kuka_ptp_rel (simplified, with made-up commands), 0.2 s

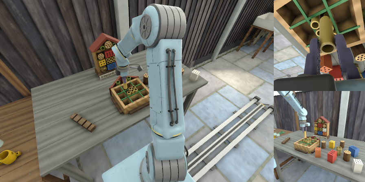R joints 28 30 23 107 -30 54 -87, 532 -95 182, -1 1 -100, 97 -25 -1, 22. Torso joints 529. Base. Camera 7 143 716, 57 -35 -74, -53 -85 0

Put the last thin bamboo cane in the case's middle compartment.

PTP_REL {A1 0.68, A2 0.40, A3 -0.27, A4 0.55, A5 0.06, A6 -1.10, A7 -0.30}
GRIP(12.0)
